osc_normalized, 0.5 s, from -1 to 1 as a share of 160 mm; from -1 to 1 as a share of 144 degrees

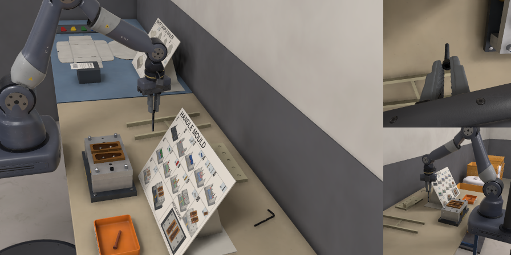R 509 -1 205, 0 0 -100, -97 -25 0, 12. Base. Camera 159 -1294 899, 32 81 -49, 94 -32 7

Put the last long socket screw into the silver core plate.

[-0.623, 0.059, 0.091, -0.001, -0.001, 0.136, 1.00, 0.000, 0.000, 0.000]
